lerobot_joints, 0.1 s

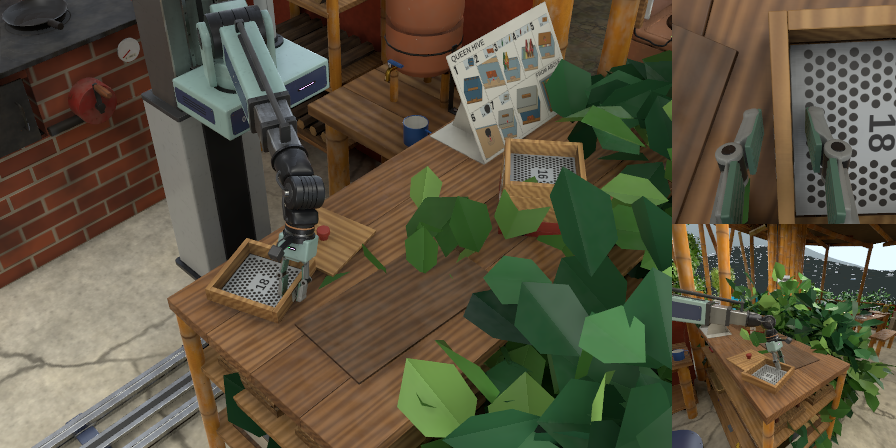R joints 25 80 56 53 -17 -65 -130, 588 -316 852, 13 -35 -93, -94 -35 0, 34. Torso joints 671. Base. Camera 1552 -1044 2082, -56 50 -66, 69 72 -4
{"j1.pos": 24.9, "j2.pos": 80.0, "j3.pos": 55.5, "j4.pos": 53.4, "j5.pos": -17.0, "j6.pos": -64.9, "j7.pos": -130.1, "grip.pos": 35, "t1.pos": 671.1, "forward.pos": 0.0, "left.pos": 0.0, "turn_left.pos": 0.0}

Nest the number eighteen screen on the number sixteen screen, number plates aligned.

{"j1.pos": 24.4, "j2.pos": 79.9, "j3.pos": 53.0, "j4.pos": 50.9, "j5.pos": -17.0, "j6.pos": -64.9, "j7.pos": -129.7, "grip.pos": 35, "t1.pos": 671.2, "forward.pos": 0.0, "left.pos": -0.1, "turn_left.pos": 0.0}
